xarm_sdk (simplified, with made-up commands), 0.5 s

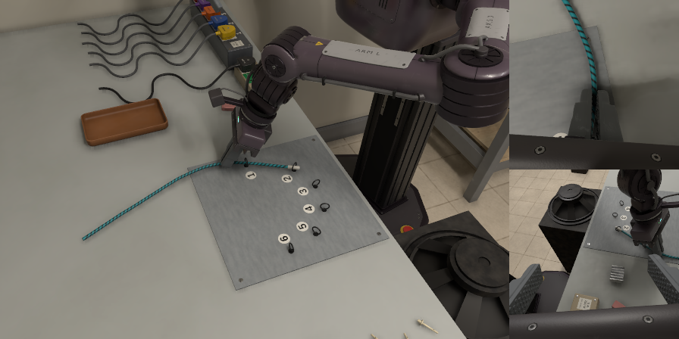R 392 -109 1063, -13 80 -58, 99 13 -3, 110. L 532 73 820, 37 -20 -91, -47 -88 0, 5. Camera 853 658 1493, -38 -57 -73, -85 53 2
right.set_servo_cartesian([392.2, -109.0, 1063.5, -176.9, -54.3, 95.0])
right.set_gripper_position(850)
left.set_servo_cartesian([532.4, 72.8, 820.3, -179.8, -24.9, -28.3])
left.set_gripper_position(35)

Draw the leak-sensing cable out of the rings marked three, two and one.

right.set_servo_cartesian([392.0, -109.1, 1063.6, -177.0, -54.2, 95.1])
left.set_servo_cartesian([540.0, 69.4, 820.6, -180.3, -25.0, -26.1])
left.set_gripper_position(0)
